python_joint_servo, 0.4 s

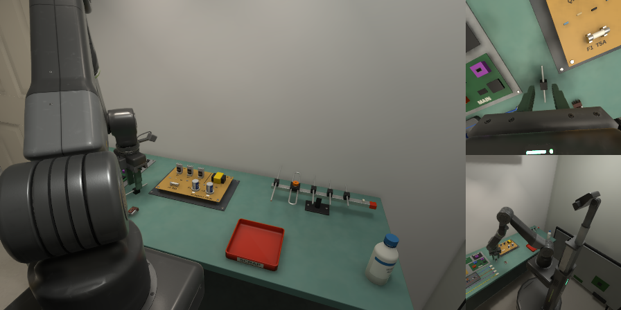R joints -40 60 89 1 31 59, 476 266 36, -1 0 -100, -33 -95 0, 35. Torso joints 453. Base. Camera -127 -263 549, 84 26 -47, 30 -95 3
arm.servo_j([-0.699, 1.046, 1.556, 0.010, 0.540, 1.024])
arm.gripper.move(0.035)
torso.move(0.453)
base.move(0.000, 0.000, 0.000)

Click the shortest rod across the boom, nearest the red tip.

arm.servo_j([-0.697, 1.047, 1.558, 0.010, 0.538, 1.021])
